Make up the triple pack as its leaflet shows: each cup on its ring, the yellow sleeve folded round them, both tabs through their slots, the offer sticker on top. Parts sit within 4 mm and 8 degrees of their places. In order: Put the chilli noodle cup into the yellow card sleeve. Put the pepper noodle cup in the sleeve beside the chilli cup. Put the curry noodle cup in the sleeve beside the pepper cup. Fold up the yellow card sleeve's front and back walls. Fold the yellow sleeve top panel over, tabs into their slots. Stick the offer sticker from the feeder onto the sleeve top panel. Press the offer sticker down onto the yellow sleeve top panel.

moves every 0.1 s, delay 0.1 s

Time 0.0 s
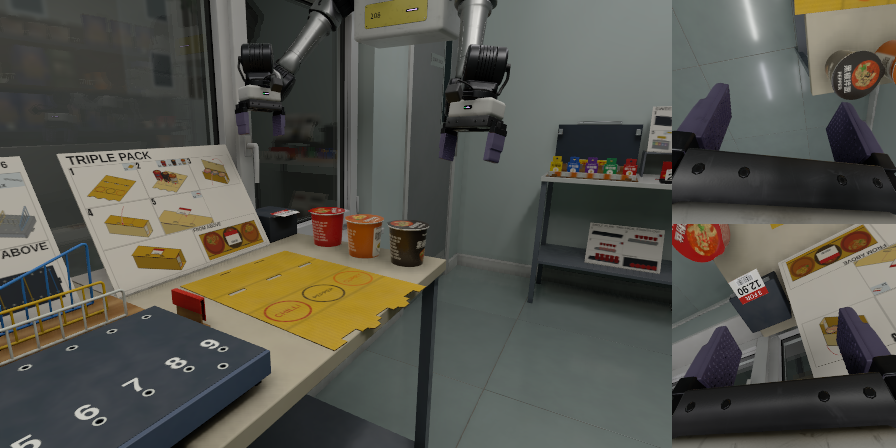C514 R452506516503599489428495431094e450467602 L564517454485598485440503580094e587483541

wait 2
R500500497499500502500
R500500494497499504500
R500500489495497507500e498497497
R499500485493496509500e496495495
R499499480491495512500e496494494
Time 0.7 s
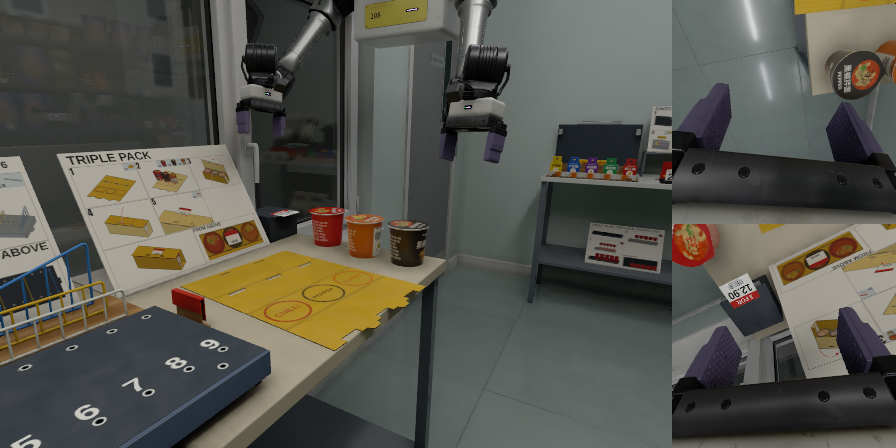C514 R452506511495598483432484429094e450465601 L564517454485598485440503580094e587483541

R501498477489494514500e497494493
R503495473487491516500e496493492
R506493471485489517500e495492492
R509490468483486519500e494491491
R514486464481481521500e494489489
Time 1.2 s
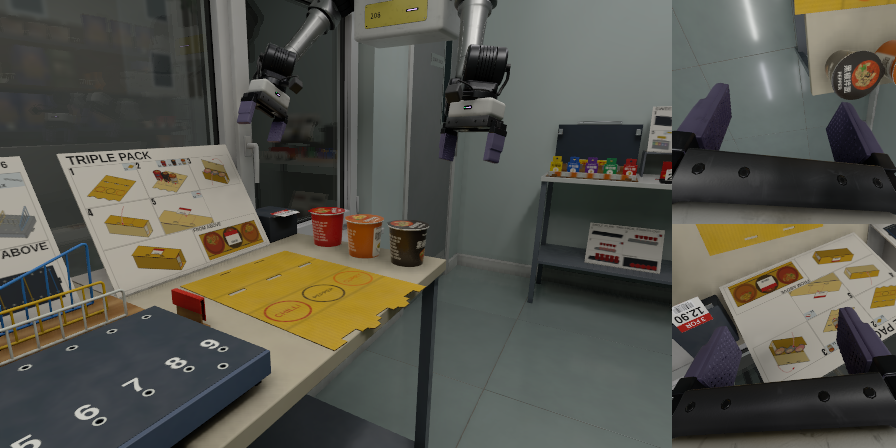C514 R454504499475588461450453427094e448463597 L564517454485598485440503580094e587483541

R520475459479474524500e492485486
R526459453478466530500e489479482
R532441450477458539500e486471478
R541428452477452547500e484464475
R549425461478450553500e484458475
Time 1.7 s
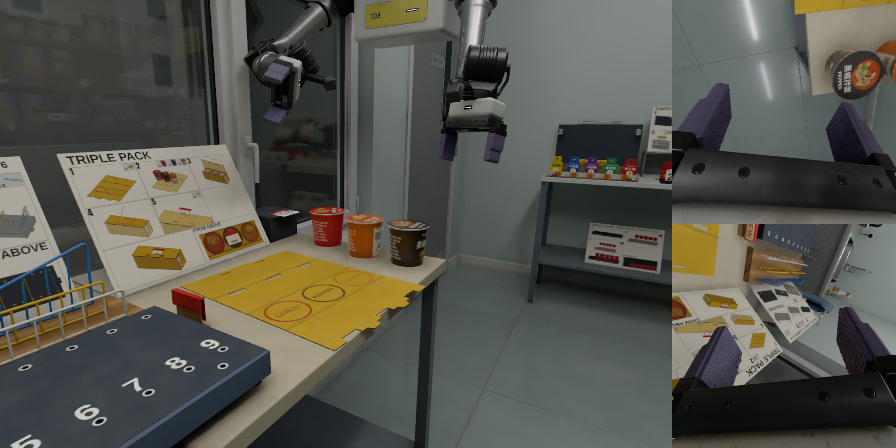C514 R467484476474548416527420446094e444453589 L565517454485598485440503580094e587483541

R556431473479451557500e485454475
R559440486479452560500e486451477
R557449497479455563500e487448479
R551456506478458565500e489447482
R544464512477461565500
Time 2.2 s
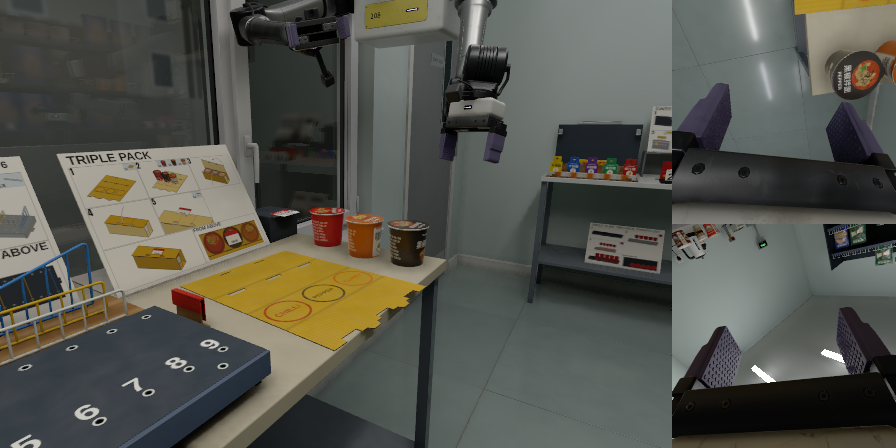C514 R495453467528511405596493528094e436429576 L564517454485598485440503580094e587483541

R535474517477463565500
R524484519477465563500
R512492520478466562500
R501498521479468560500
R490501520481470558500
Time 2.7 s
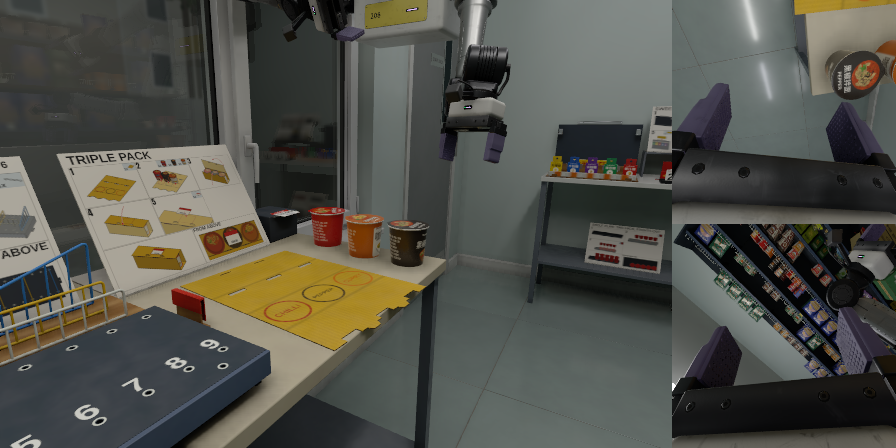C514 R508444477562532429512586550094e433402570 L565517454485598485440503580094e587483541

R481504517484471554500
R473502514486473551500
R467501513488476547500
R464497510490478544500
R464496508493481539500
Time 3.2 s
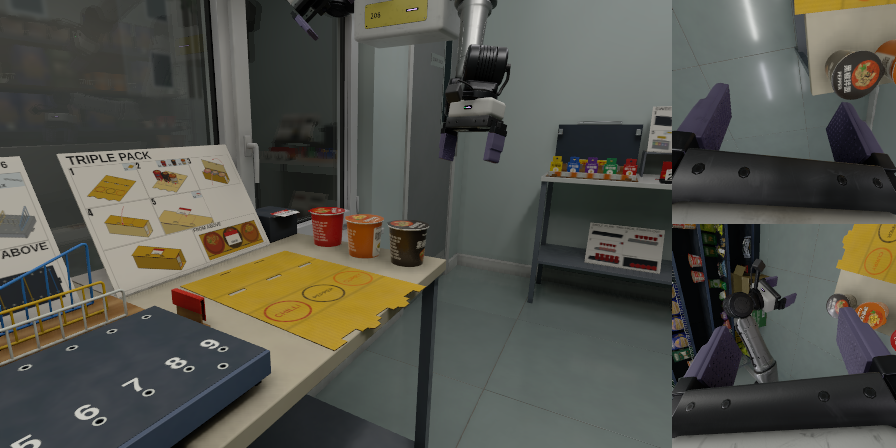C514 R495445485546568442421561508094e434377571 L564517454485598485440503580094e587483541

R466493506495484535500
R498501500500500501500
L499500500
hold
hold
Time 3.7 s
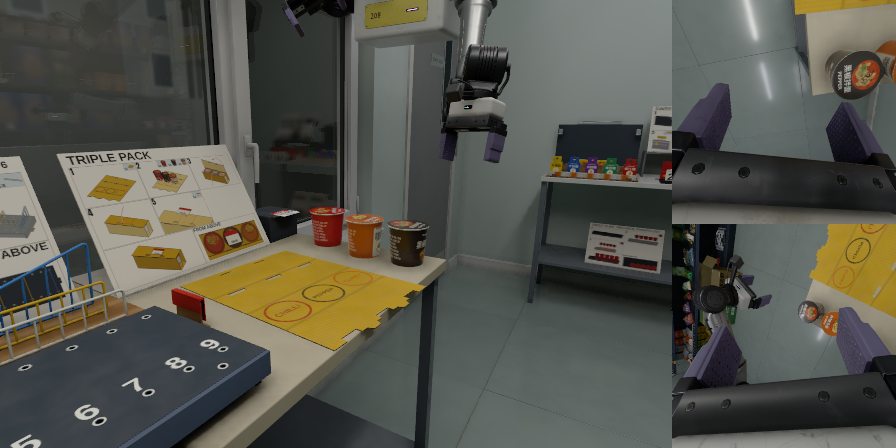C514 R492445485541572443414550502094e435372572 L564517454485598485440503580094e587483541

hold
L494497511499501501500
L488494523499501503500
L481491538498502505500
L477488544497502506500
L475486549497503506500e493507547
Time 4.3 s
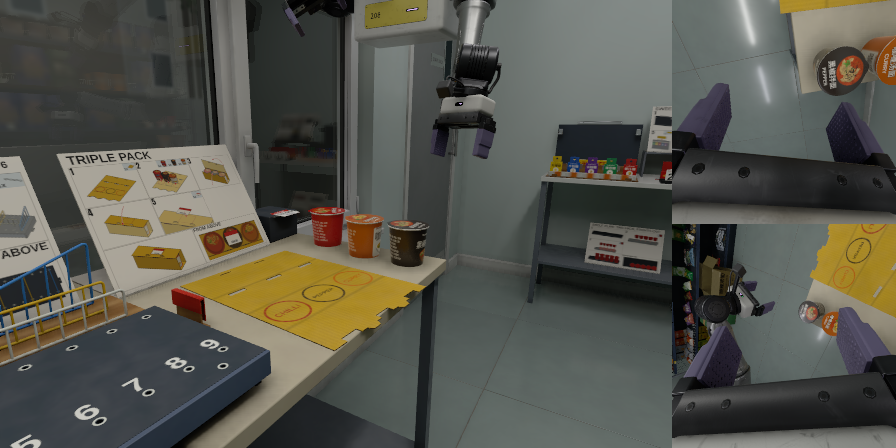C514 R492444485541572443414551502094e435372572 L560515462481597483441502581094e585485549

L475486550497503506500e494504547
L475486551497503506500e496502547
L474486550497503506500e506502543
R500500500 L474485550497503506500e517502538
L474486550498503506500e522500535
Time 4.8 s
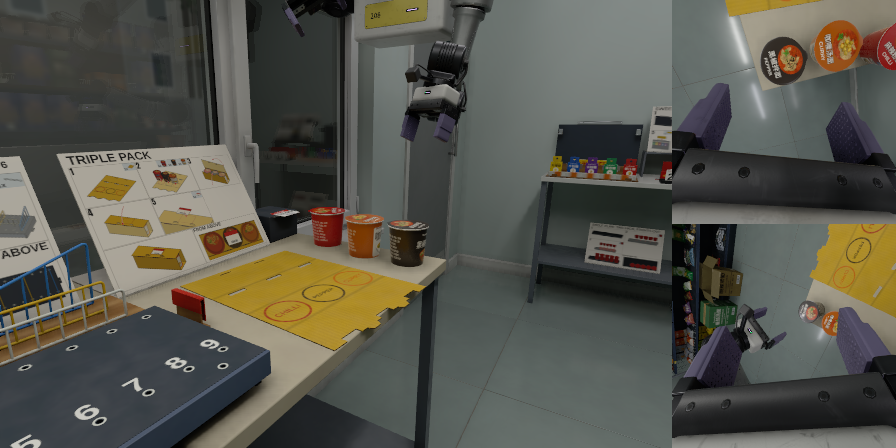C514 R492445485541572443414551502094e435372572 L547507488470593478445502583094e583487573

L474486550498503506500e524499532
L474486550497503506500e520497533
L475486550497503507500e517496533
L475486551497503507500e517495530
L475486550497503506500e519494526
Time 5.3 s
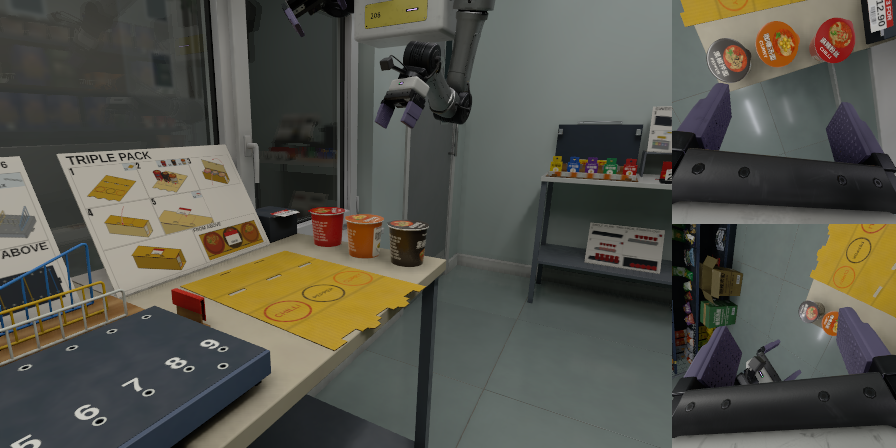C514 R492445485541572443414551502094e435372572 L533500514459588475449501586094e593486591

L474486550497503506500e516492525
L475486549498503506500e514492523
L476486546498503506500e514494518
L481489537498502505500e510495514
L487492526498502504500e505495512
